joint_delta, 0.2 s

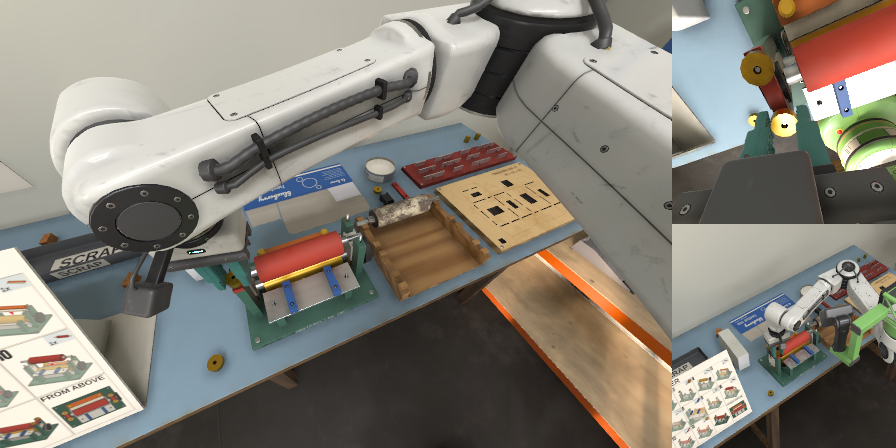R joints 22 99 -92 123 97 -83 115, 724 237 162, 0 0 -100, -25 -97 0, 26. Torso joints 361. Base. Head -25 50. Camera 512 162 478, 58 -27 -76, -43 -91 0

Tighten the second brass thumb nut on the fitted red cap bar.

R499511491501504514780515 T501 B500500500
